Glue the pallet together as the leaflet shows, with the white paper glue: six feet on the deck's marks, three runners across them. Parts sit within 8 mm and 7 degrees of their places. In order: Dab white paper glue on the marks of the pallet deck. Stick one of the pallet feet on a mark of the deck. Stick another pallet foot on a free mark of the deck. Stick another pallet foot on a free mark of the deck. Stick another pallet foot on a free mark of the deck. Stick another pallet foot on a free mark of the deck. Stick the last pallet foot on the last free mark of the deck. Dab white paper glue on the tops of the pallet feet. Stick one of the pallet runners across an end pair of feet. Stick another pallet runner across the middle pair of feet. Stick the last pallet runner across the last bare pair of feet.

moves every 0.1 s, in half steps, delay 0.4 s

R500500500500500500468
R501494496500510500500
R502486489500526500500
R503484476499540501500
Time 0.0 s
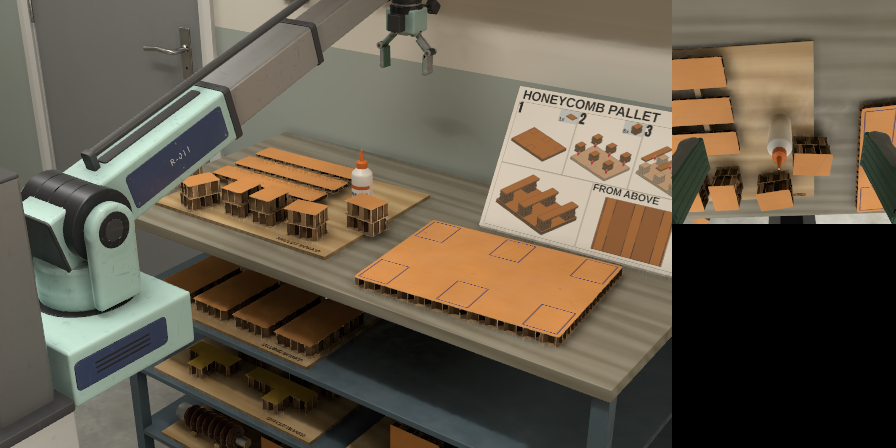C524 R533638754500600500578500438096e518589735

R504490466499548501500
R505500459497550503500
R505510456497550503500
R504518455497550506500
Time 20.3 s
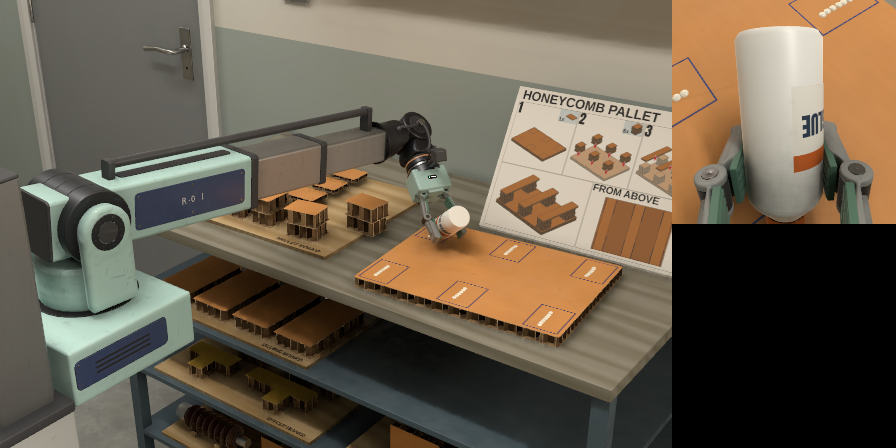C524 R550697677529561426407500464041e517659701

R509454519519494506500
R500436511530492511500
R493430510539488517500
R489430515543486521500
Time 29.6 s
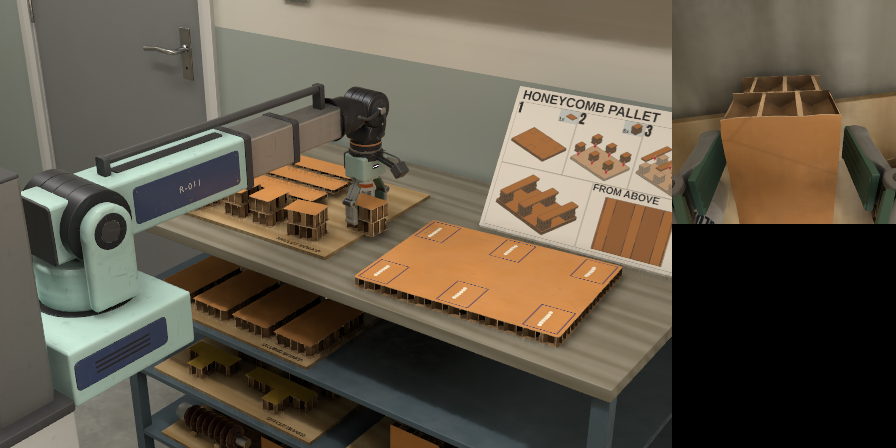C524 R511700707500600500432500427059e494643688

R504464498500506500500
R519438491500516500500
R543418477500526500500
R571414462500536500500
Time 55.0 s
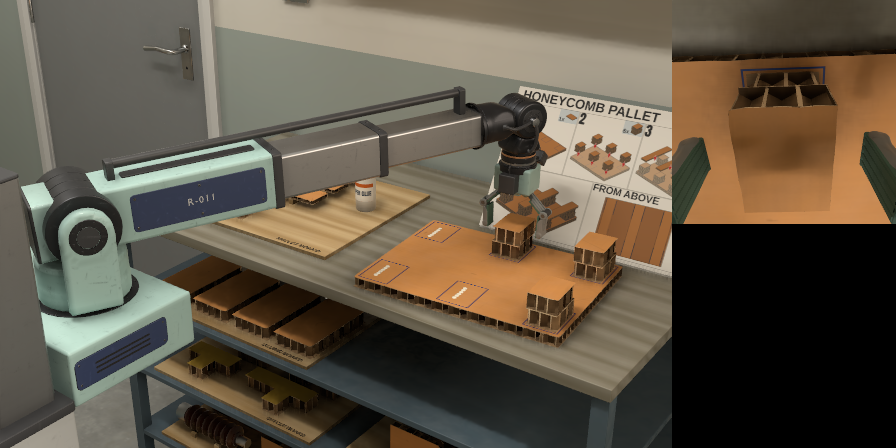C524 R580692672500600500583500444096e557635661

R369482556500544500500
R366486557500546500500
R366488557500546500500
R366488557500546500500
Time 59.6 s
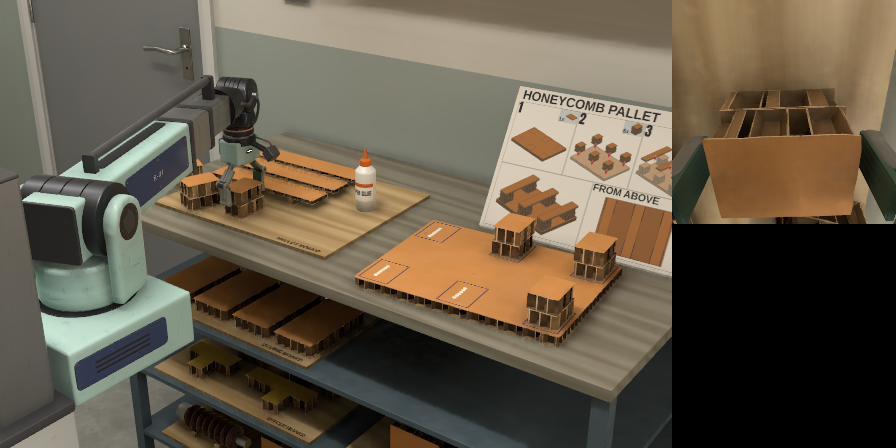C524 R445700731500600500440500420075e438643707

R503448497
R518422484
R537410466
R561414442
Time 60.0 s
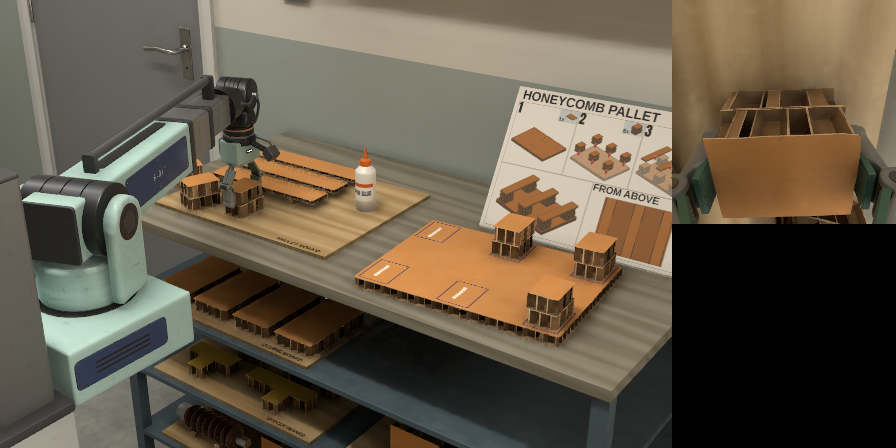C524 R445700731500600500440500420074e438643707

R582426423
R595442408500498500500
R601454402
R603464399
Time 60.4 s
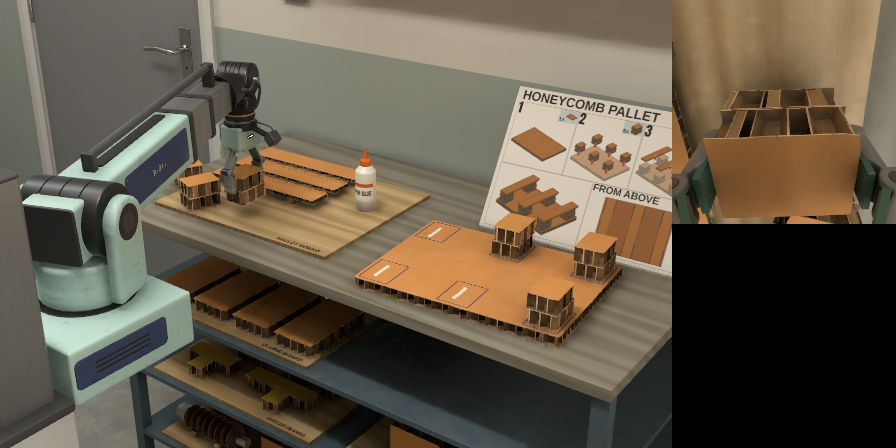C524 R449688728500600500440500420073e442632703

R605472398
R608478398499498499500
R608482398
R608486398
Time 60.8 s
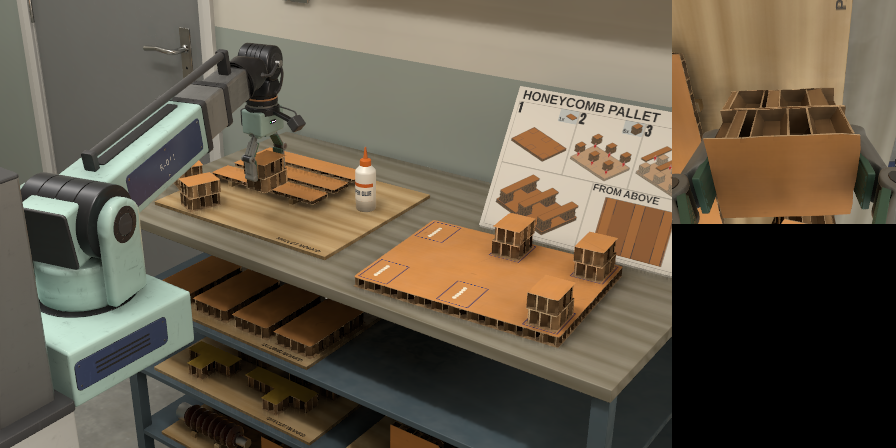C524 R462679716500600501440500420073e451626693

R609490396
R609494396
R609496396499498499500
R609500396
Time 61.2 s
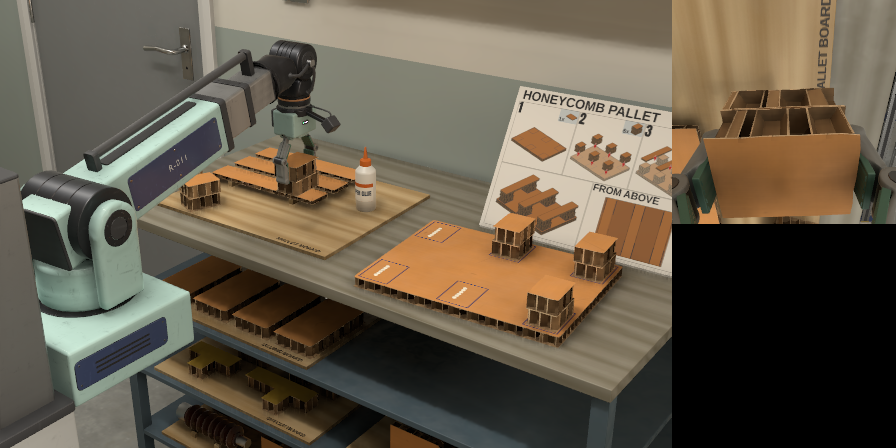C524 R481674697500600501441500419073e468622675

R609502396
R609506396
R608508398499498499500
R608512398
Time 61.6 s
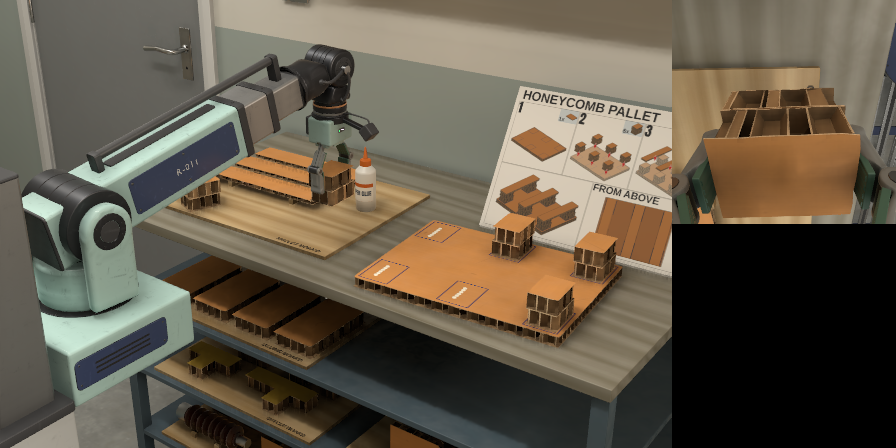C524 R498673681500600500442500419073e483621661

R608516398
R608522398
R606528399
R605534401499498499500
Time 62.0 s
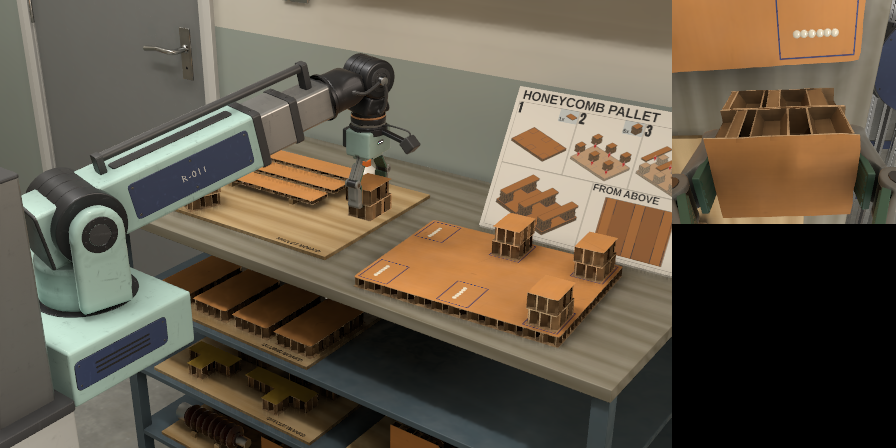C524 R516674664500600500442500418073e497622648

R603542402
R595554411
R583564422
R561568442
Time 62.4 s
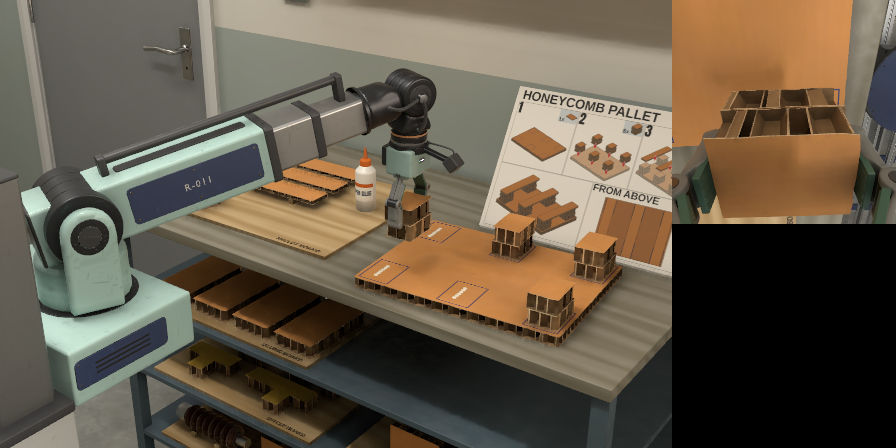C524 R533678647500600500443500418073e512625635

R539564463
R520544481
R508524491
hold
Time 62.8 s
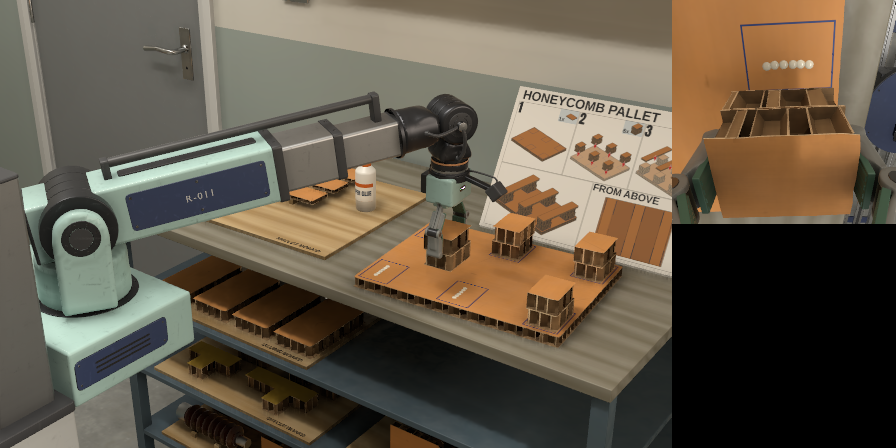C524 R548686633500600500443500418073e525633624

hold
hold
R499508501
R500518503
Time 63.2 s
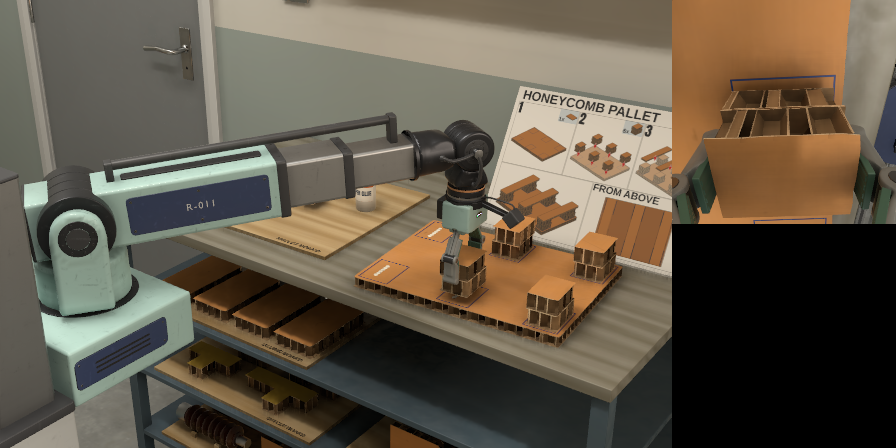C524 R551693629500600500443500418073e527638622

R500524503
R501522501
hold
hold
hold
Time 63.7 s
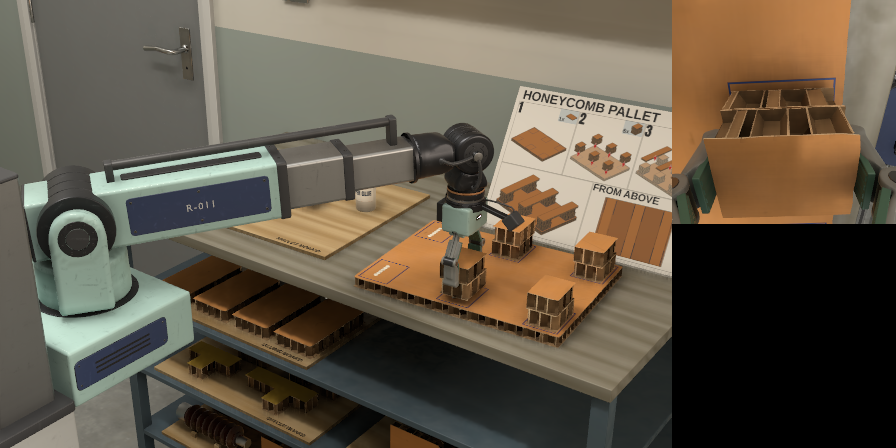C524 R551695629500600500443500418073e527640622

R500502500501498501523
hold
hold
R500500500500500500500
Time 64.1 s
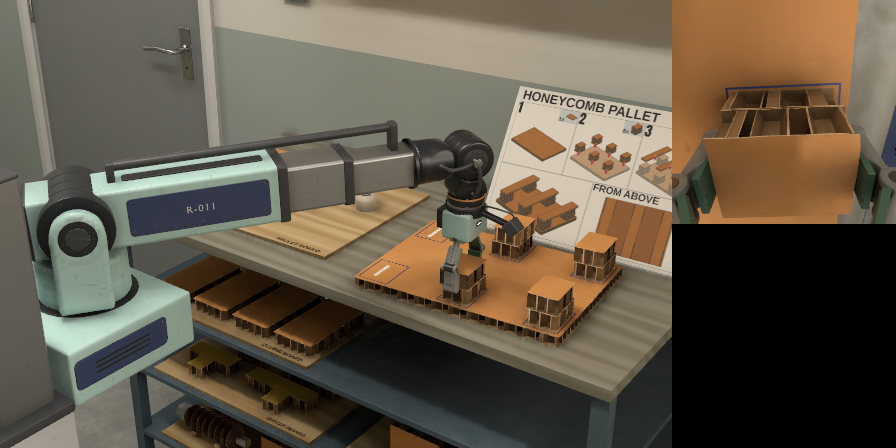C524 R551697629500600500443500418073e527641623

R500496500
R500476500
R499452501
R492434506
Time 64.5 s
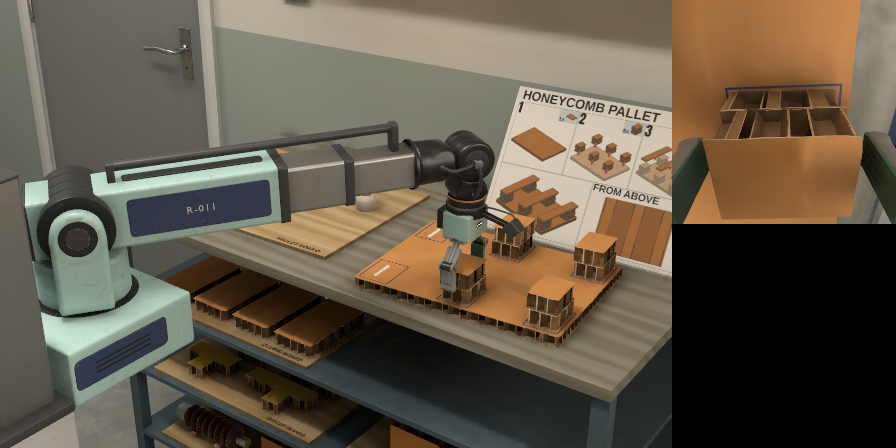C524 R551697629500600500444500417096e528641622

R481428515500502500500
R455444537500504500500
R428460561500508500500
R404478580500510500500
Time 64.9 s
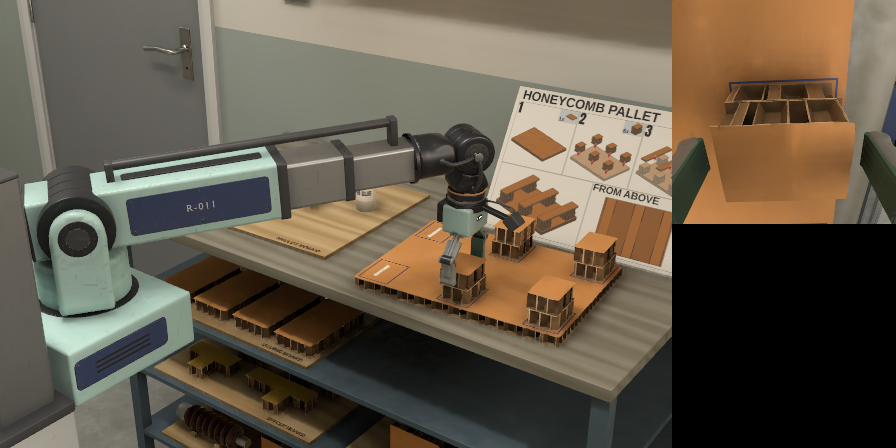C524 R551692630500600500444500417096e527636622

R393486589500510500500
R391492592500510500500
R391494592500510500500
R391496592501510501500
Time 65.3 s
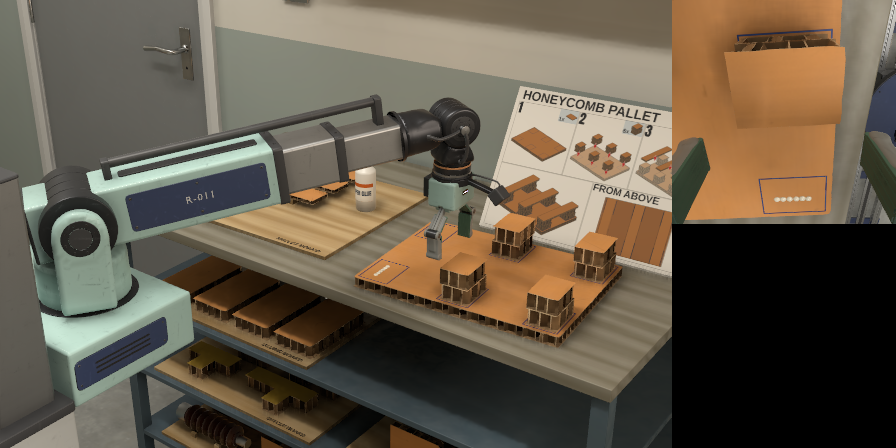C524 R542684638500600500441500419096e518630629

R389496591501510501500
R389496591501510501500
R389496594501510501500
R389496594501510501500
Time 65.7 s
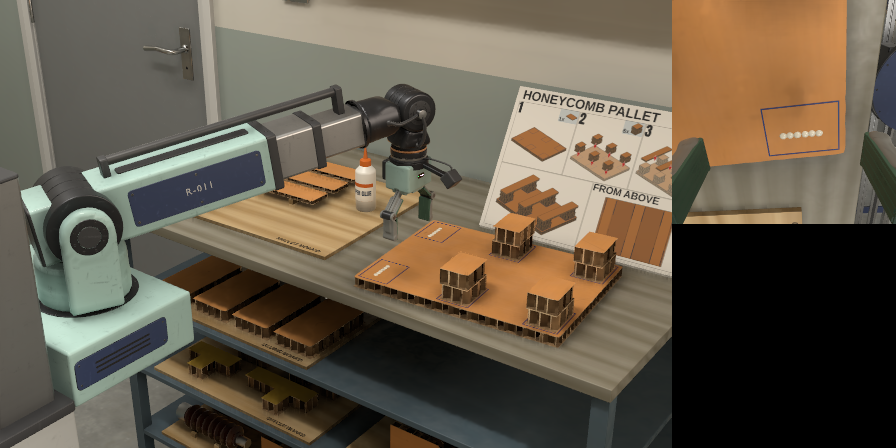C524 R524682653501600499437500423096e502629641

R389498594501510501500
R391498592500510500500
R389500594500510500500
R389500594501510501500
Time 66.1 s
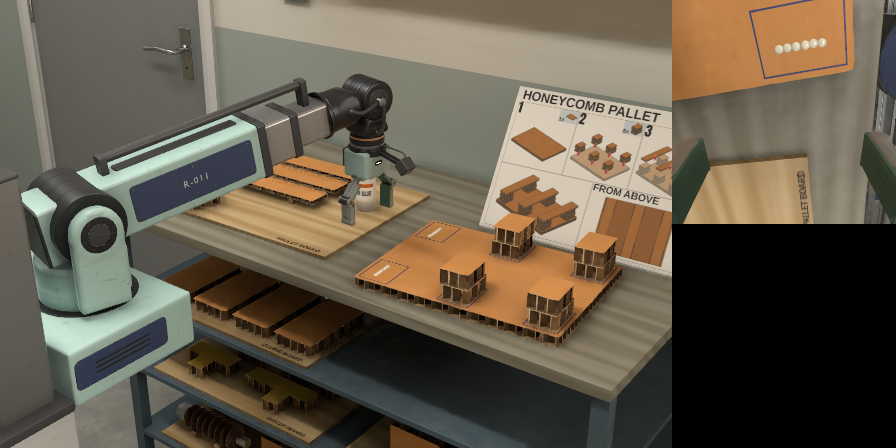C524 R506682668500600500432500426096e487629653

R388500592501510501500
R389502591501510501500
R391502592501510501500
R389502594501510501500
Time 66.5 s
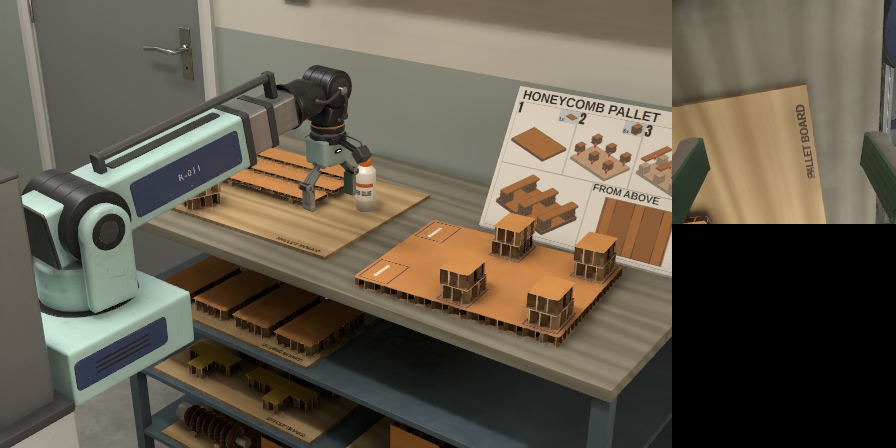C524 R489682683501600499428500431096e472628665

R389502594501510501500
R389502594501510501500
R389504594501510501500
R389504594501510501500
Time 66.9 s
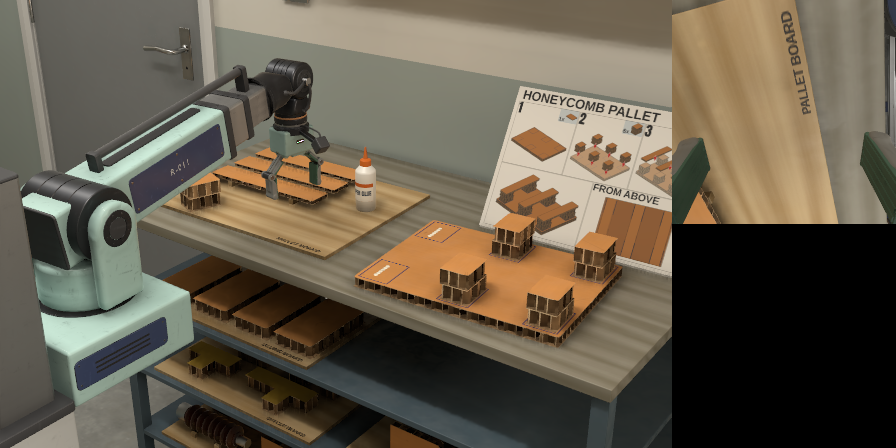C524 R471682698501600500424500435096e457629678

R389506594501510501500
R391506592501510501500
R391508592501510501500
R392510591500510500500
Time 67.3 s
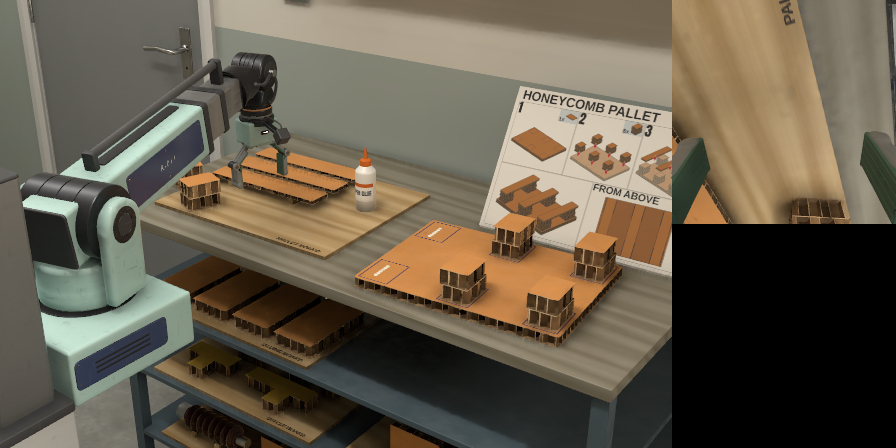C524 R453682714501600500421500439096e443629691

R395512588499510501500
R407516577499508501500
R425518564501508501500
R452514540501504501500
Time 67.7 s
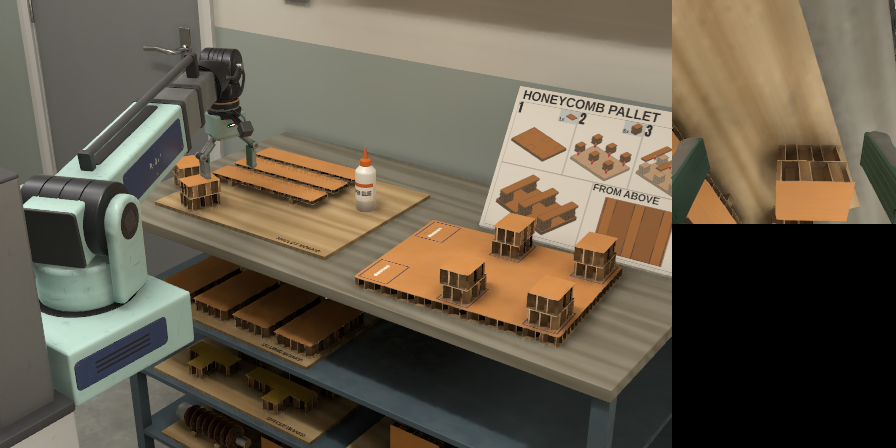C524 R435684729501600500417501444096e429630705

hold
hold
hold
hold
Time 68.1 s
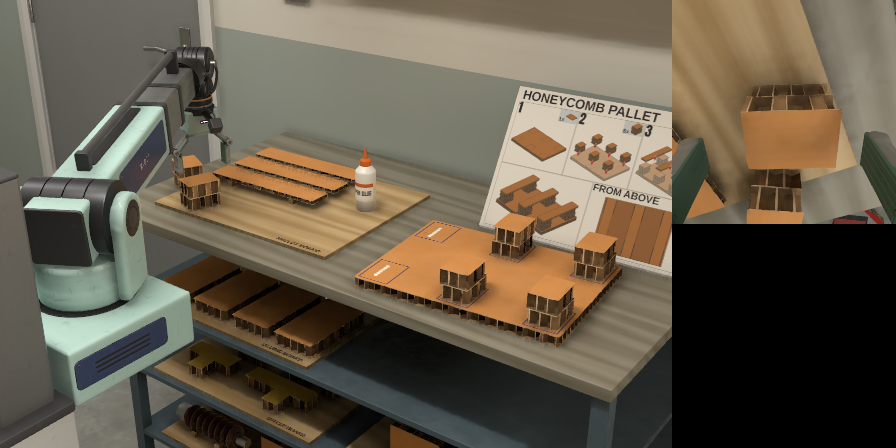C524 R422686740501600500415500448096e418632716

R500520500
R500540500
R499558499
R499562499
R499556499
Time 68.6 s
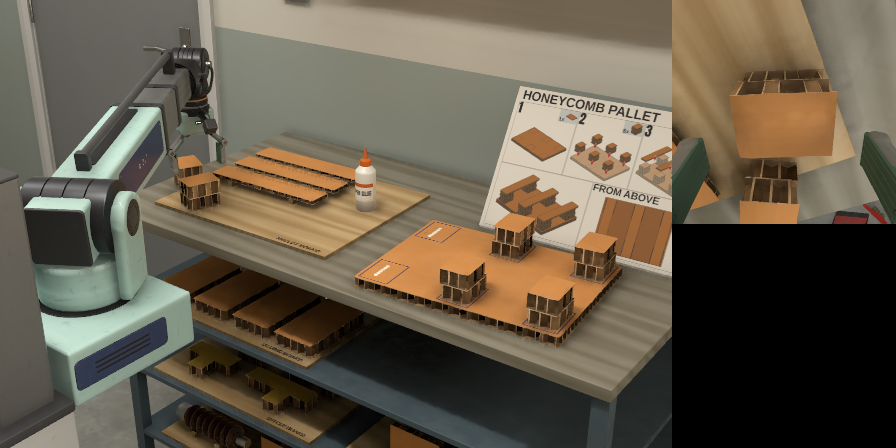C524 R421687741500600500415500448096e418632716

R500546500
R500530500
hold
R500504500
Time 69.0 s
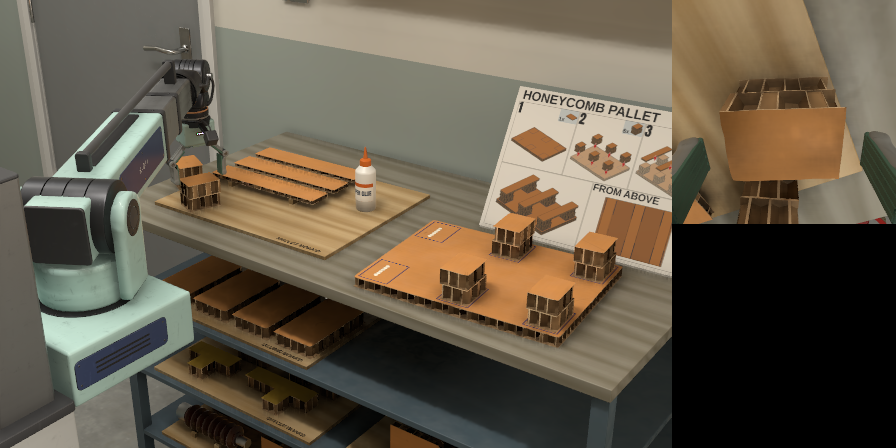C524 R421695741500600500415500448096e418640716

hold
hold
R500500500500500500475
hold
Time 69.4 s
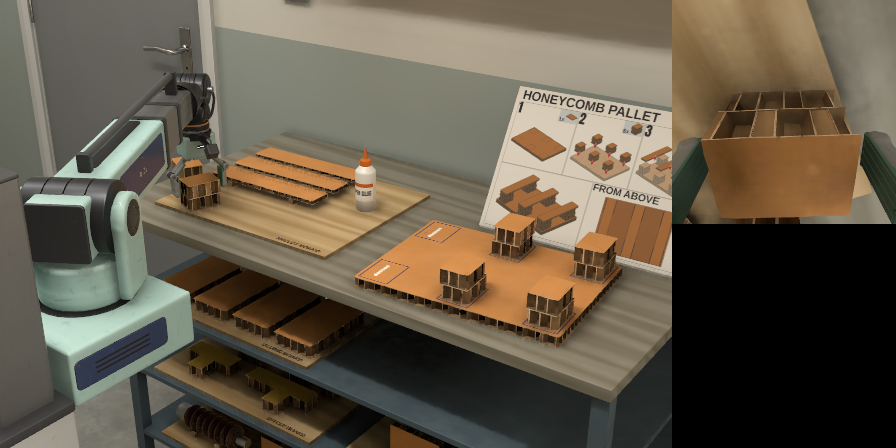C524 R421700741500600500415500448096e418643716

hold
hold
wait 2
R503488500
R506464500
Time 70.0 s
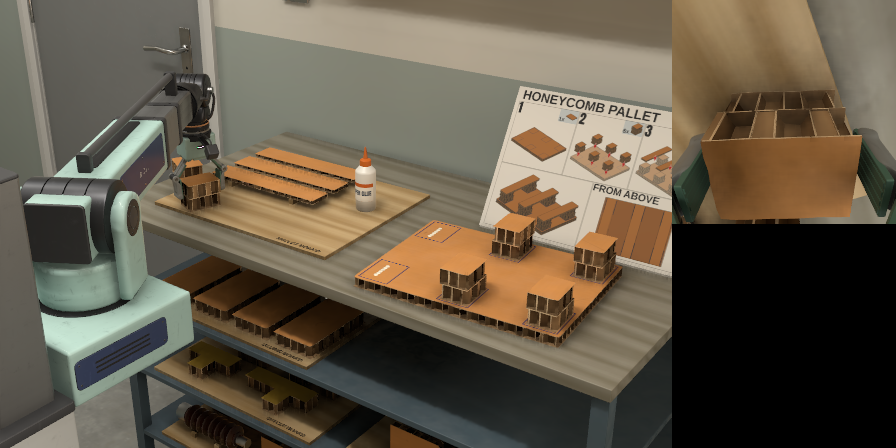C524 R421700741500600500415500448074e418643716

R520438494500496500500
R542416484500494500500
R570412474500490500500
R595414465500490500500
